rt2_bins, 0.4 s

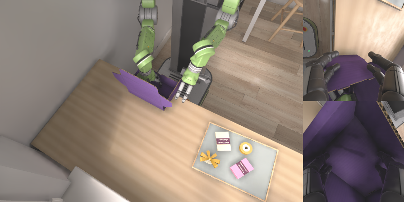R 411 -33 16, 1 1 -100, -74 67 0, 116, tips 19 -66 146, 18 67 147, -18 65 147, -18 -66 147. L 406 171 116, 44 -11 -89, 89 17 42, 71, tips 18 44 147, 18 -44 147, -18 -43 147, -18 44 147. Base. Camera 878 337 1055, -35 -27 -90, -50 86 -6

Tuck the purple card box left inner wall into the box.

0 128 128 128 128 128 128 27 128 128 128 128 128 128 128 129 128 128 128 128 131 111 130 124 128 119 110 128 128 128 128 128 128 128 127 127 128 128 128 128 128 128
